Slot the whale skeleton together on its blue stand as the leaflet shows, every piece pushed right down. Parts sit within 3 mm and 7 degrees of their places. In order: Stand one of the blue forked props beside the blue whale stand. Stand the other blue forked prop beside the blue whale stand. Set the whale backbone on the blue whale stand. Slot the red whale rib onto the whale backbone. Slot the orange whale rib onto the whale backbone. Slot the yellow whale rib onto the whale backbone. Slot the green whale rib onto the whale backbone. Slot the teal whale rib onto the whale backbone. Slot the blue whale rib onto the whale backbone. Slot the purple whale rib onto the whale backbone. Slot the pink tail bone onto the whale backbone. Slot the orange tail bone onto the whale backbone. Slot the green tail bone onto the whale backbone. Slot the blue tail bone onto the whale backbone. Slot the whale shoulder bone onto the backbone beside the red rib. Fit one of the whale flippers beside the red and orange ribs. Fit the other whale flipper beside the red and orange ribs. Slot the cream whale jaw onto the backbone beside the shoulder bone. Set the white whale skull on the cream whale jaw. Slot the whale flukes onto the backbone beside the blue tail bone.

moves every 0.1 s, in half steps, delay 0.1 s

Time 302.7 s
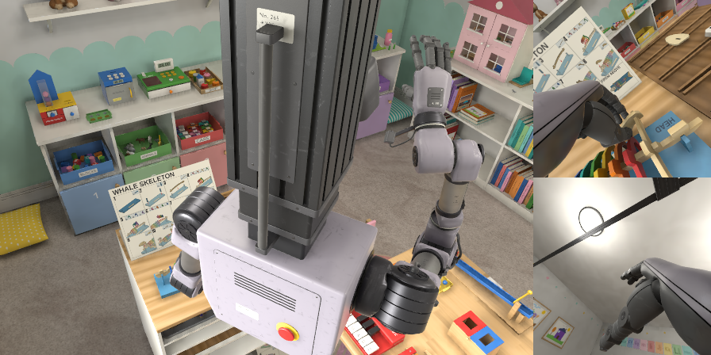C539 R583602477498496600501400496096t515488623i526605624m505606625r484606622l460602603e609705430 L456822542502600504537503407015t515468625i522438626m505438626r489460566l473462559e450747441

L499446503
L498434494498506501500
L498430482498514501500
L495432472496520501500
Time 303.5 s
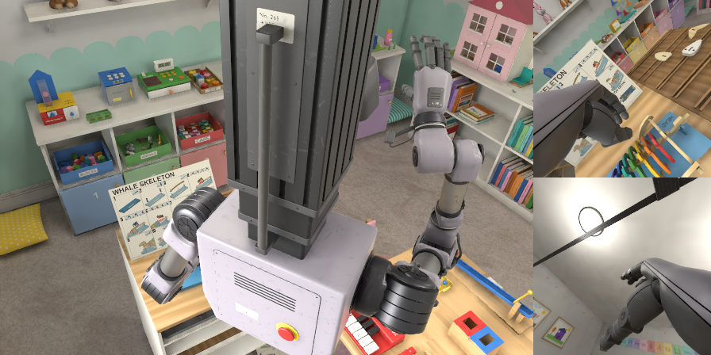C539 R583602477497496600501400496096t515488623i526605624m505606625r484606622l460602603e609705430 L455798535502600501520500402015t515468625i522438626m505438626r489460566l473462559e433744433

L501494496
hold
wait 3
B500501499
B501505496
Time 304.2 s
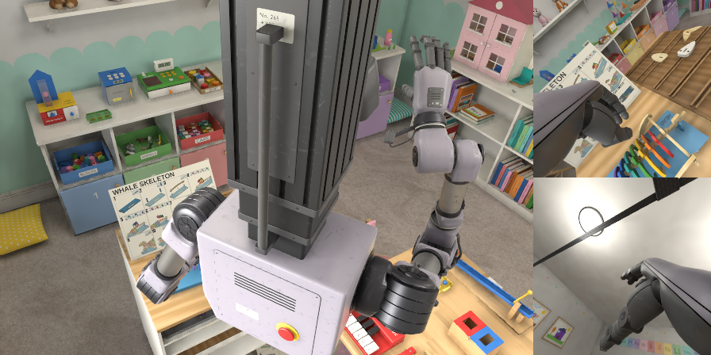C539 R583602477498496600501400496096t515488623i526605624m505606625r484606622l460602603e609705430 L455797534502600500518499402015t515468625i522438626m505438626r489460566l473462559e430742432

B504512489
B507521480
B510530471
B513537464
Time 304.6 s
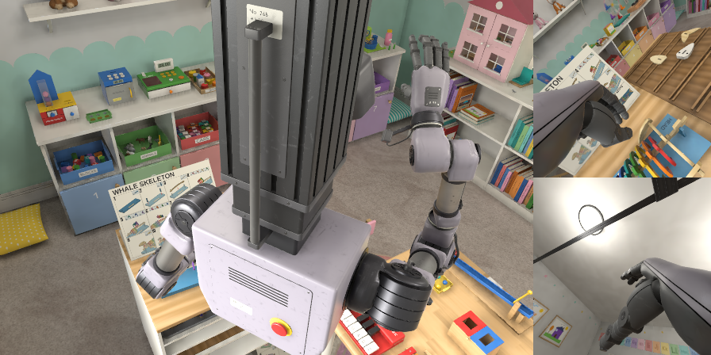C539 R582602479501496600501400496096t515488623i526605624m505606625r484606622l460602603e607705431 L457797539502600500515499401015t515468625i522438626m505438626r489460566l473462559e428742439

B516544457
B518550452
B520555446
B522558443
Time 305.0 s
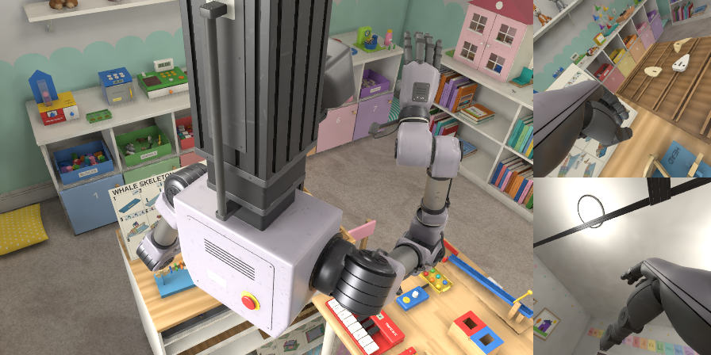C539 R581602484514497599501400496096t515488623i526605624m505606625r484606622l460602603e599705433 L464797560502600499502499400015t515468625i522438626m505438626r489460566l473462559e423743464

B524562439
B524563438
B524565437
B524564437
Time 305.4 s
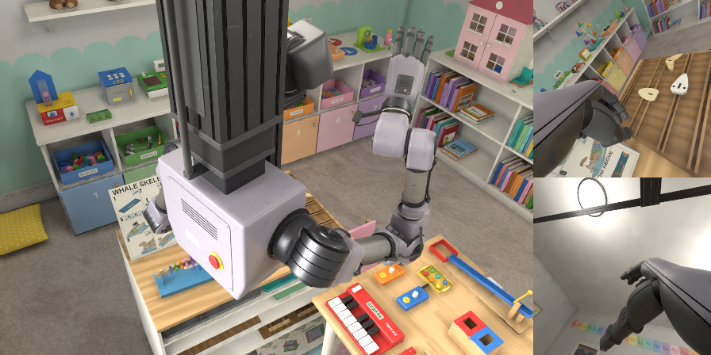C539 R580602492531496595500400496096t515488623i526605624m505606625r484606622l460602603e589705439 L478797588502600499484499401015t515468625i522438626m505438626r489460566l473462559e421743501

B523561440
B523560441
B521556445
B518550451
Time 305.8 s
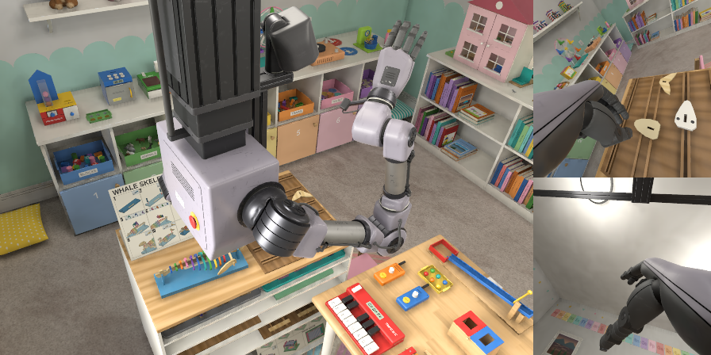C539 R580602500549496587499400496096t515488623i526605624m505606625r484606622l460602603e579705446 L498797613501600499466499406015t515468625i522438626m505438626r489460566l473462559e426743539

B517545455
B514538463
B510530471
B504522479
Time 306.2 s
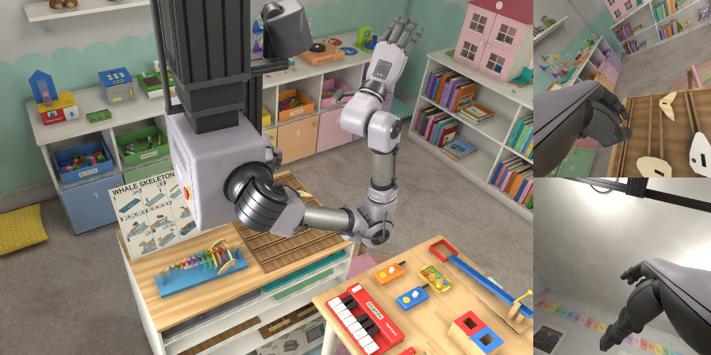C539 R581602506560496580499400496096t515488623i526605624m505606625r484606622l460602603e573705453 L516797630501600499453499412015t515468625i522438626m505438626r489460566l473462559e434743566

B500513487
hold
hold
hold
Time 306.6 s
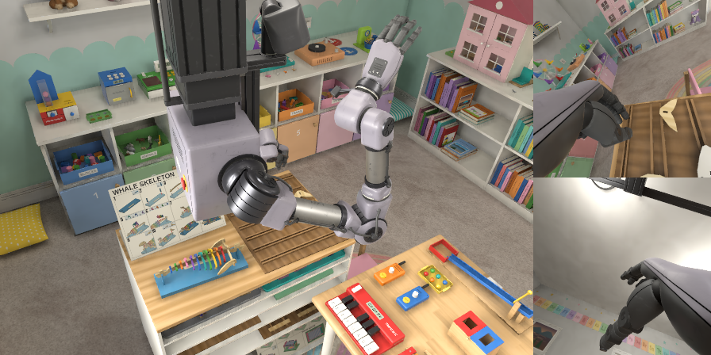C539 R581602508564496577499400496096t515488623i526605624m505606625r484606622l460602603e570705455 L521797634501600498449499414015t515468625i522438626m505438626r489460566l473462559e436742574

hold
hold
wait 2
Lt500505500i501494501m500503497
Lt499518502i502480503m500514485
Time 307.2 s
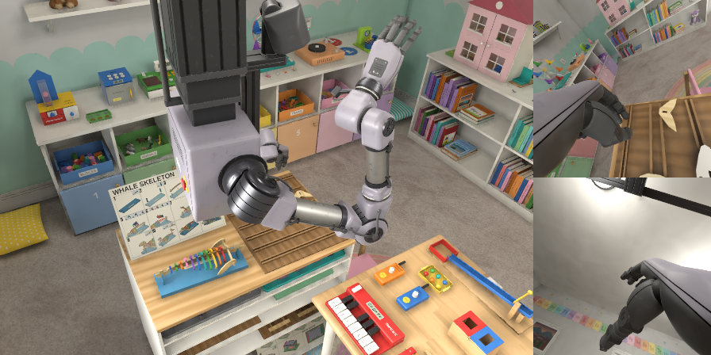C539 R581602508564496577499400496096t515488623i526605624m505606625r484606622l460602603e570705455 L521797633501600498449499414015t515468625i522438626m505438626r489460566l473462559e436742573

Lt499533501i503467501m500518468
Lt500536498i503466497m500512460
Lt500527496i502477496m500505469
hold
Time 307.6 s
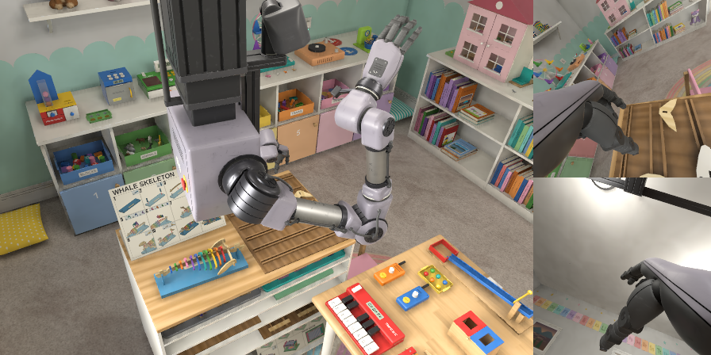C539 R581602508564496577499400496096t515488623i526605624m505606625r484606622l460602603e570705455 L521797633501600498449499414051t514498626i525406627m505457593r489460566l473462559e436742573

Lt500506498m500501494
Lm500500495
L500502500t501495501i500502501
L494510496500506500500t500491501i499505501m500499498
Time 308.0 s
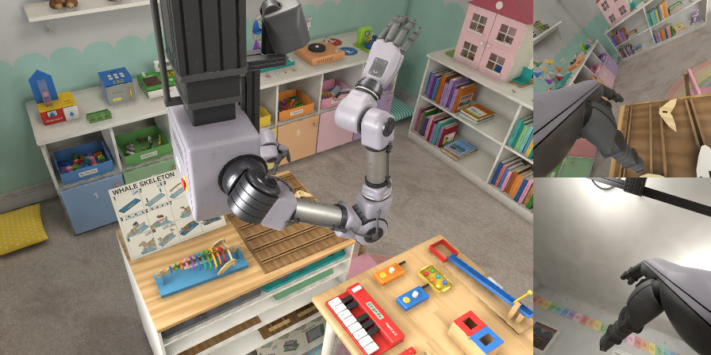C539 R581602508564496577499400496096t515488623i526605624m505606625r484606622l460602603e570705455 L521797633501600498449499414071t515512623i526395625m505457576r489460566l473462559e436742573

L487520492500512500500t500491501i499508501
L479536486498518501500t500493500i499510500
L473548481498524501500t500494500i499510500
L465558476500530500500t500495500i500504500
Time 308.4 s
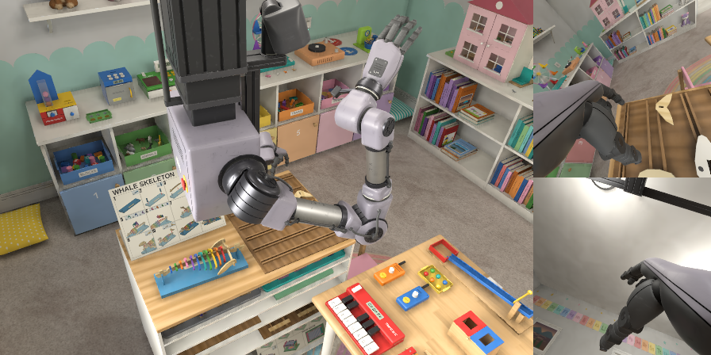C539 R581602508563496577499400496096t515488623i526605624m505606625r484606622l460602603e570705455 L518802632501600498442499418057t515502624i525404626m505456574r489460566l473462559e433742573

L457566472500534500500i500501500
L453568467502534499500t500493500i500505500m500500499r500500499l500500499
L451566465503534497500t500499500i500502500m500501500r500501500l500500501
L450562464503532497500m500501500l500500501
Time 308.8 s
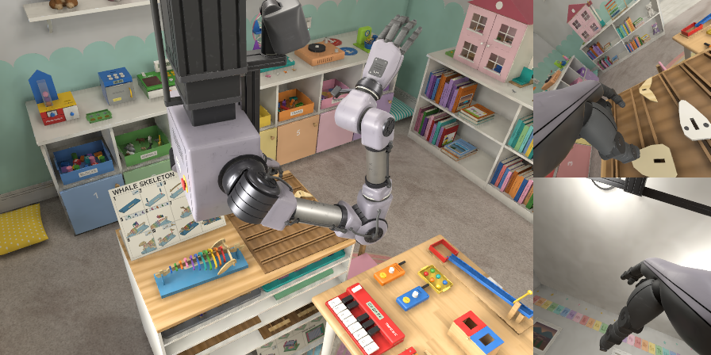C539 R581602508563496577499400496096t515488623i526605624m505606625r484606622l460602603e570705455 L510815626500600498424499435048t515496624i524410626m505456574r489460566l473462559e426741569

L457552470504526499500m500500501r500500501l500500501
L473544481502516499500m500499500
L491532492
L499516498
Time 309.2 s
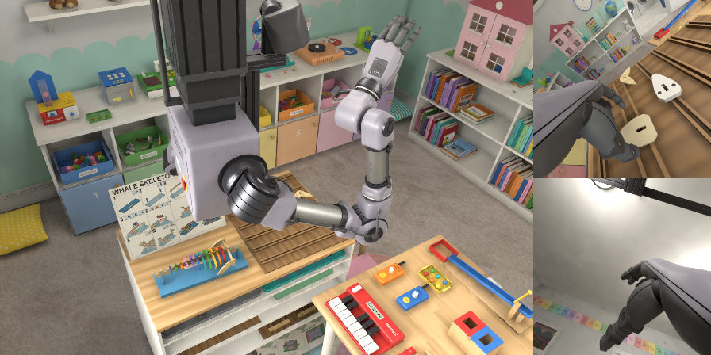C539 R581602508564496577499400496096t515488623i526605624m505606625r484606622l460602603e570705455 L501827619501600501413501451048t515496624i524411626m505457575r489460566l473462560e422740566

hold
hold
hold
L501510502
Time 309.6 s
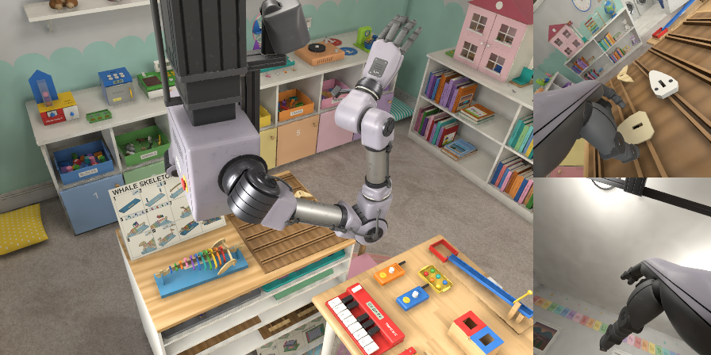C539 R581602508564496577499400496096t515488623i526605624m505606625r484606622l460602603e570705455 L501829619501600501413501451048t515496624i524411626m505456574r489460566l473462560e423741565

L498520501499500498500
L498524501
L498524501
L500524500
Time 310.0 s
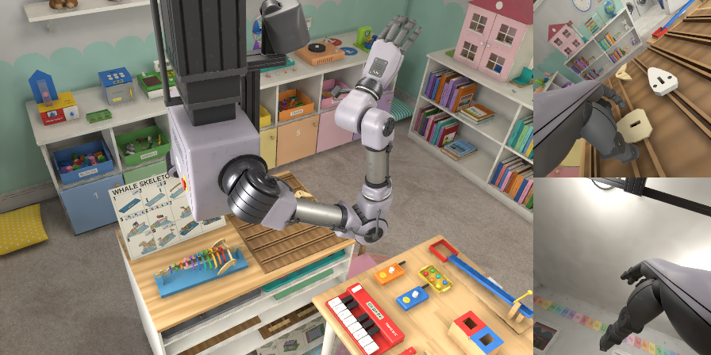C539 R581602508564496577499400496096t515488623i526605624m505606625r484606622l460602603e570705455 L500833619502600500413502451048t515496624i524411626m505456574r489460566l473462560e425742565

L500520500
L500510500
hold
hold
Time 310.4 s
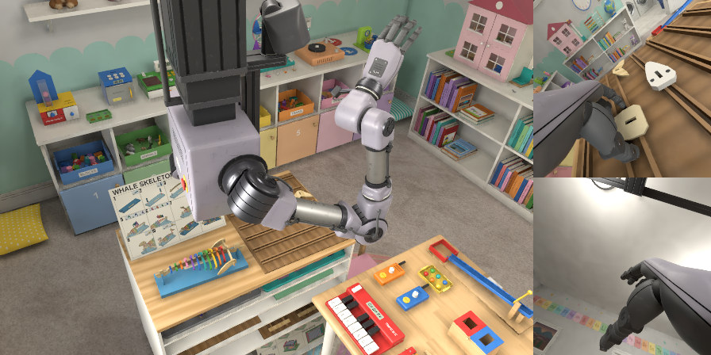C539 R581602508564496577499400496096t515488623i526605624m505606625r484606622l460602603e570705455 L500837619502600500413502451048t515496624i524411626m505456574r489460566l473462560e428743564

L498500501t500498500i500501500
Lt500495500i500505500
L498500501t500495500
Lt500495500i500505500
Lt500496500i500505500
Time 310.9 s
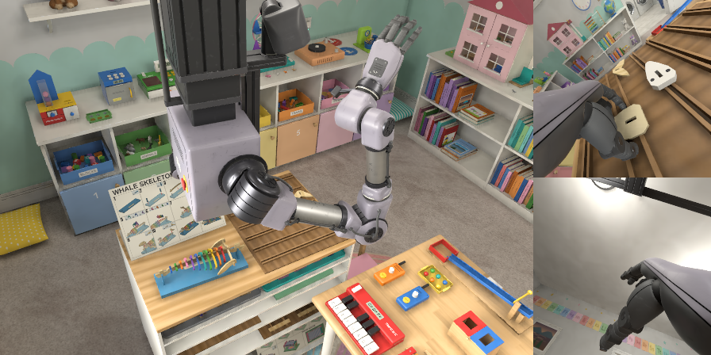C539 R581602508564496577499400496096t515488623i526605624m505606625r484606622l460602603e570705455 L500837619502600500413502451041t515492624i524415626m505456574r489460566l473462560e428743564

Lt500496500i500505500
Lt500497500i500505500
Lt500497500i500505500
Lt500501500i500501500
Lt500496500i499505499m500500499r500500499l500500499
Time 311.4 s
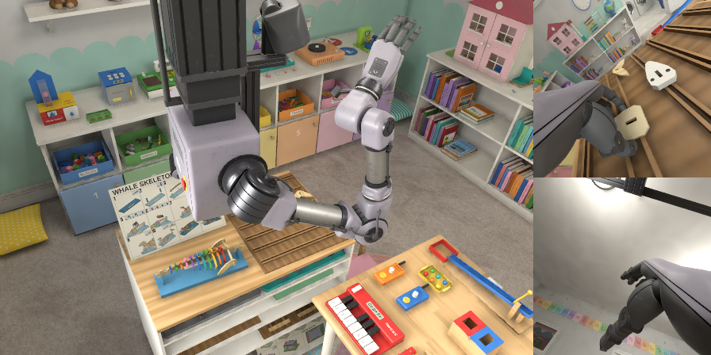C539 R581602508564496577499400496096t515488623i526605624m505606625r484606622l460602603e570705455 L500837619502600500413502451035t515488624i523420626m505456574r489460566l473462560e428743564

Lt500491500i499509499m500500497r500500497l500500497
Lt501488499i499510498
Li499509499m500500497r500500497l500500497
Lt502487499i499512499m500500497r500500497l500500498
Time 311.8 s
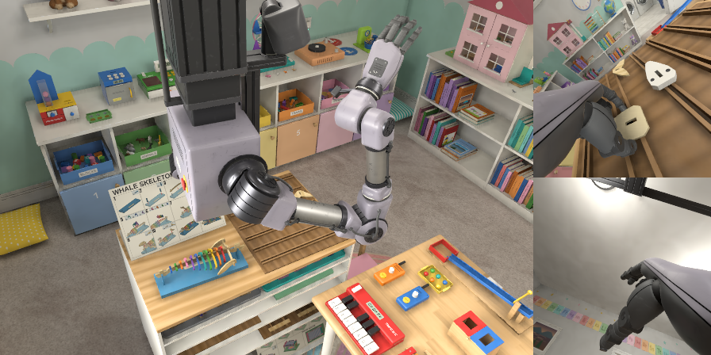C539 R581602508564496577499400496096t515488623i526605624m505606625r484606622l460602603e570705455 L500837619502600500413502451034t514488624i523422625m505456572r489460564l473462557e428743564

Lm500500497r500500497l500500498
Lm500500497r500500497l500500498
hold
Li499512498m500500497r500499497l500499498
L500498500
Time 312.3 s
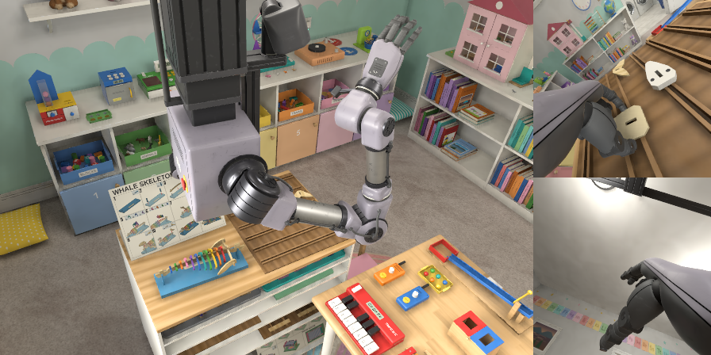C539 R581602508564496577499400496096t515488623i526605624m505606625r484606622l460602603e570705455 L500837620502600500413502451033t514487624i523422626m505456568r489460560l473462554e428743564

L500488500m500500497r500499498l500499498
L502472499
L501456496500502500500t502488499m500499498r500499498l500499498
L497448484499508498500
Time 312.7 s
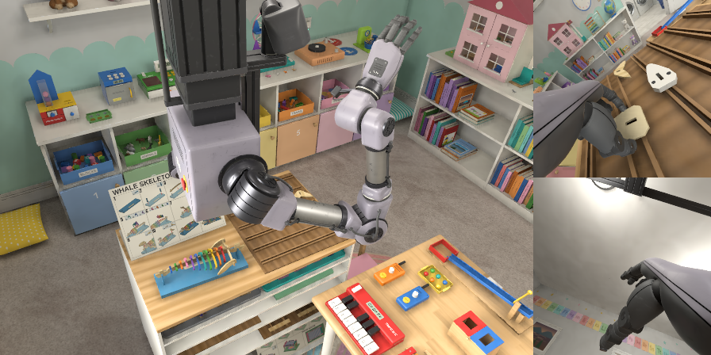C539 R581602508563496577499400496096t515488623i526605624m505606625r484606622l460602603e570705455 L500834619502600500413502451033t514487624i523422626m505456564r488459557l473461552e426742564

L493458460499518496500
L490474438497530497500
L489482426497536497500
L487482427497536497500
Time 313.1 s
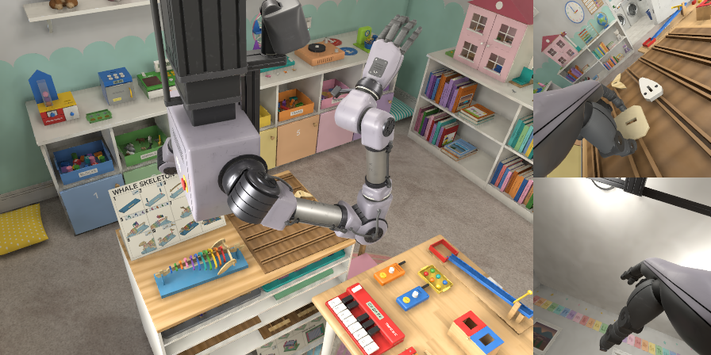C539 R581602508563496577499400496096t515488623i526605624m505606625r484606622l460602603e570705455 L499825611503600499407503463034t515487624i523422626m505455563r488458556l472461551e416738564

L484482425494538496500
L487484427494538496500
L487484428496538495500
L486484425496538493500
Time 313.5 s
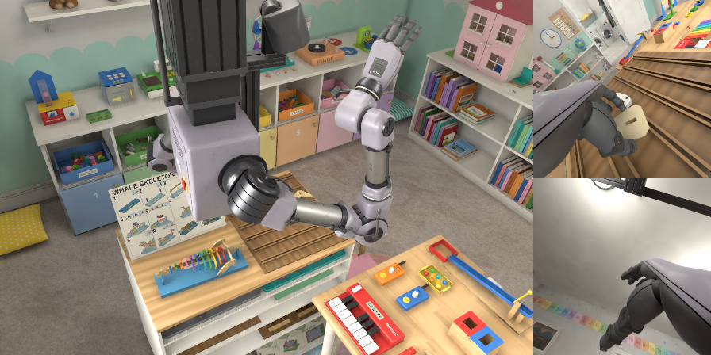C539 R581602508563496577499400496096t515488623i526605624m505606625r484606622l460602603e570705455 L496821595506600496401505489034t515487624i523422626m505455563r488458556l472461551e408733563

L484484430494538494500
L484484432494538494500
L484484432494536494500
L482486432493536492500
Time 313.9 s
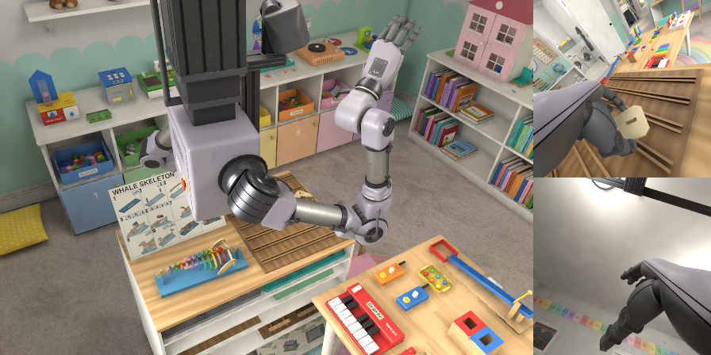C539 R581602508564496577499400496096t515488623i526605624m505606625r484606622l460602603e570705455 L493818580508599492402510517034t515487624i523422626m505455563r488458556l472461551e402729563

L481486435493536492500
L480486437493536492500
L480488437493536490500
L480488439493536490500
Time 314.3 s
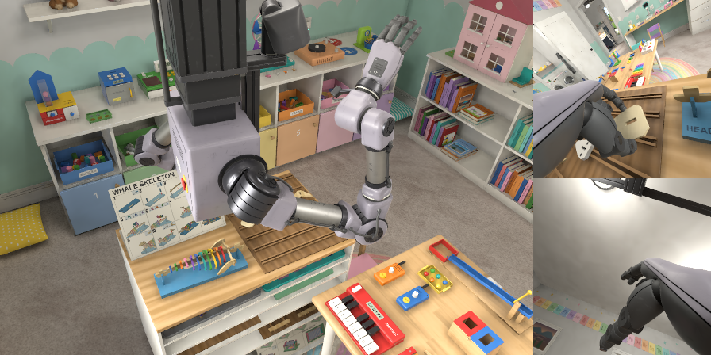C539 R581602508564496577499400496096t515488623i526605624m505606625r484606622l460602603e570705455 L489814565511598486411516542034t515487624i523422626m505455563r488458556l472461551e399726562

L480488444493536490500
L479488442493536490500
L477490442490536489500
L478490444490534489500
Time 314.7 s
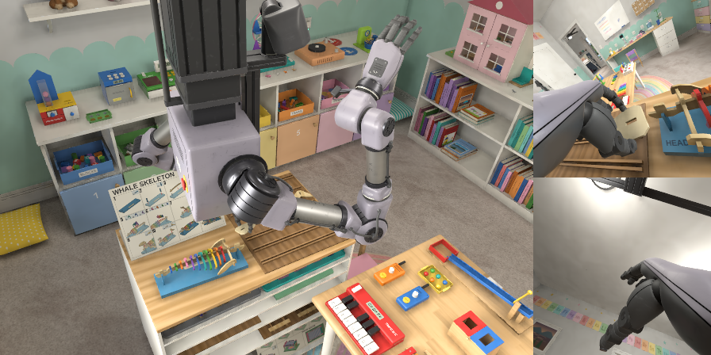C539 R581602508564496577499400496096t515488623i526605624m505606625r484606622l460602603e570705455 L484811551514597478427525563034t515487624i523422626m505455563r488458556l472461551e397726560

L480490452493532490500
L485494459493526492500
L491506471496518493500
L496518487497508497500
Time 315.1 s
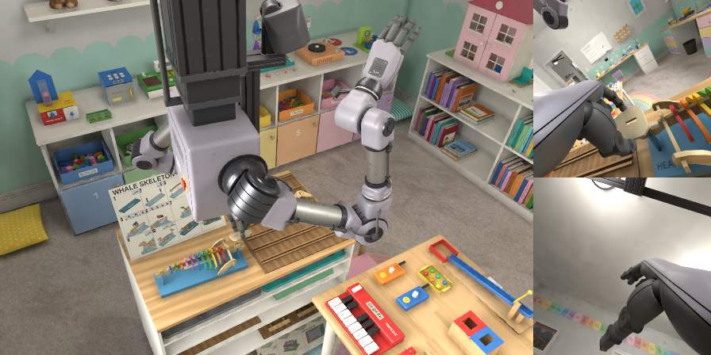C539 R581602508564496577499400496096t515488623i526605624m505606625r484606622l460602603e570705455 L480809540516594469446534577034t515487624i523422626m505455563r488458556l472461551e398727557

L497514497498504501500
hold
L500500500
hold
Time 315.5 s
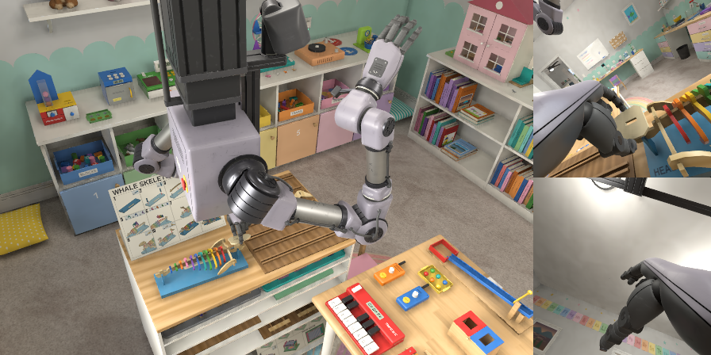C539 R581602508564496577499400496096t515488623i526605624m505606625r484606622l460602603e570705455 L479812538515593468450536579034t515487624i523422626m505455563r488458556l472461551e399729555

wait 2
L502504499500498500500
L503508501500494500500
L503512501
L500516500
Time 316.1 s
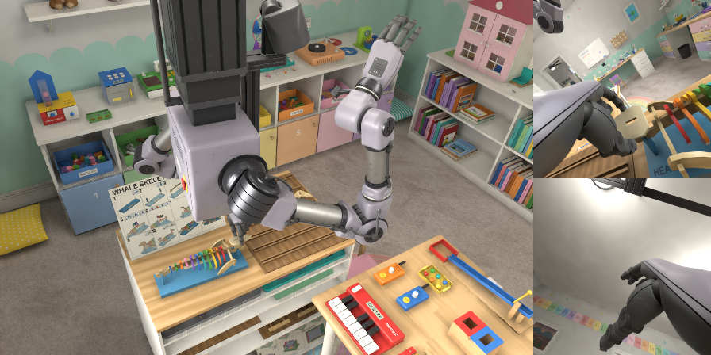C539 R581602508564496577499400496096t515488623i526605624m505606625r484606622l460602603e570705455 L479813538516593468448536578034t515487624i523422626m505455563r488458556l472461551e400729554

L502516499
L500510500
L500504500
L501502497
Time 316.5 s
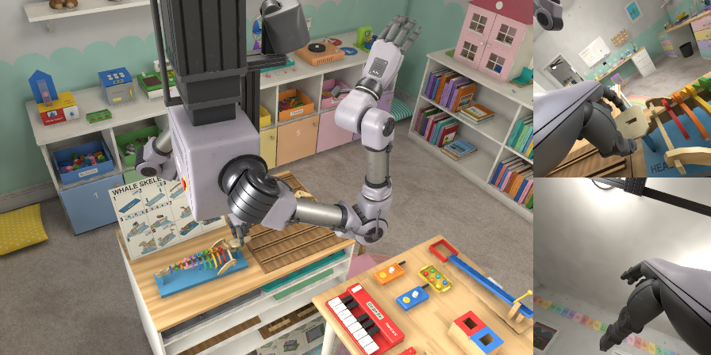C539 R581602508564496577499400496096t515488623i526605624m505606625r484606622l460602603e570705455 L479816538516593468447536577034t515487624i523422626m505455563r488458556l472461551e401731553

L503500495
L503500495
L502500493512500505500
L502500493525500511500
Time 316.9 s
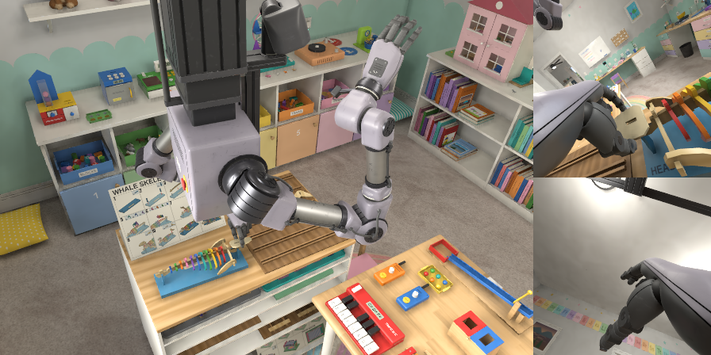C539 R581602508564496577499400496096t515488623i526605624m505606625r484606622l460602603e570705455 L480816538516593468447536577034t515487624i523422626m505455563r488458556l472461551e401731552

L503502491528500514500
L502502493530500515500
L503504495530500514500
L503504495525500511500
